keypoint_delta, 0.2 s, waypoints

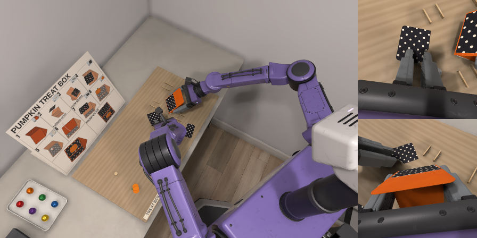R 59 1005 609, -77 63 -14, -22 -6 97, 77. L -7 1045 527, -29 74 60, 90 1 43, 18. Base. Camera 1074, 7 88 46, 100 -8 0

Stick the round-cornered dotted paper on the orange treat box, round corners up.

R498501501499499505502500493 L498502502505499503497499499 B500500500
